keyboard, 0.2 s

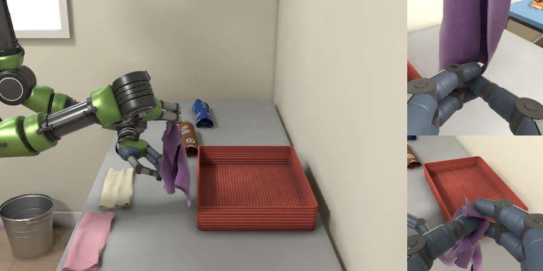R -78 415 1163, 53 44 73, 85 -28 -45, 0, tips 0 -3 140, 12 7 144, -12 7 144. L -120 601 1231, 66 34 -67, -72 0 -70, 0, tips 0 1 144, 12 -3 147, -12 0 146. Base. Camera 1587, 0 37 93, 100 0 0

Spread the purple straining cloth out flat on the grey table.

-
